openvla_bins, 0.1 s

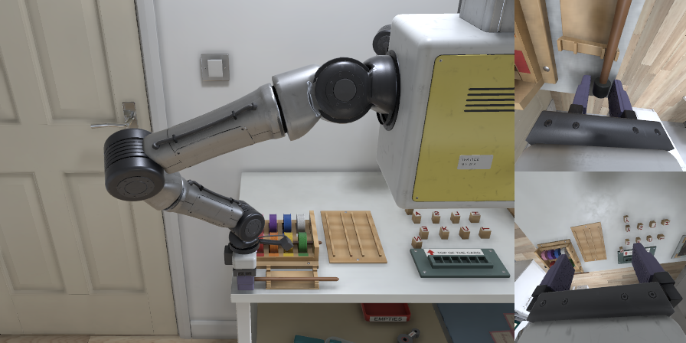R 344 -189 1350, 1 87 49, 100 -1 -1, 94. L -27 261 1176, 2 87 49, -1 49 -87, 31. Base. Camera 824, -1 -87 -49

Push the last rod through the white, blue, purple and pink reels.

128 128 128 128 128 128 255 128 128 128 128 128 128 34 128 128 128
